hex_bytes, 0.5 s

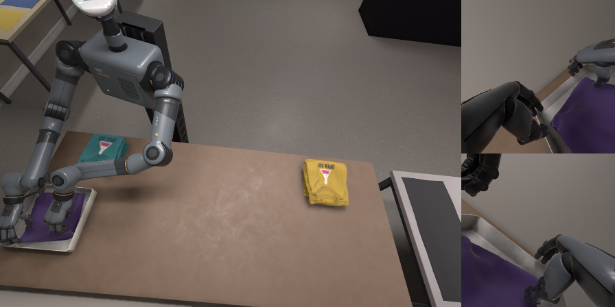R -807 1026 156, 2 89 -46, -2 -45 -89, 57, tips 16 10 123, 27 84 125, 6 84 125, -16 84 121. L -624 965 197, -11 98 -14, 24 16 96, 26, tips 17 -26 124, 25 -68 125, 6 -68 124, -14 -68 121. Base. Camera 1085, 6 87 49, 100 -7 0

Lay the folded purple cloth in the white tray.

7FB8748217C580A8024328067AC8018078568018008498017F88548017728BB70B80B800800BC6800800800800800800800800800800800800800800800
